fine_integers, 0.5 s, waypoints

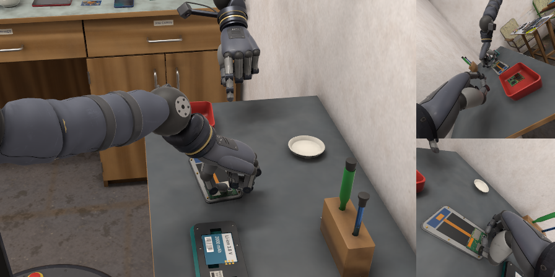R 496 -134 886, 3 1 -100, 94 34 3, 5, tips 18 33 106, 18 61 108, 7 44 67, -10 41 59, -21 41 54. L 488 131 939, 6 -34 -94, -17 92 -34, 0, tips 32 -78 94, 29 -110 121, 5 -41 64, -10 -38 59, -22 -37 55. Base. Camera 509 -868 1489, -6 83 -56, 100 7 -1
49631,-13353,88603,17997,25563,407,460,1798,3307,10629,1783,6127,10835,678,4407,6652,-969,4122,5913,-2141,4094,5387,48843,13110,93921,-2759,30507,-5372,0,3245,-7800,9440,2903,-11002,12142,524,-4051,6383,-984,-3767,5885,-2213,-3735,5487,0,0,0

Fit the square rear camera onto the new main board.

49640,-13382,89120,17936,25471,528,391,1768,3242,10646,1743,6070,10828,610,4359,7407,-965,4112,6278,-2070,3933,5959,48859,13143,93901,-2735,30506,-5405,0,3336,-7839,9492,2897,-10999,12144,521,-4053,6375,-988,-3774,5959,-2152,-3646,5535,65,-7,7
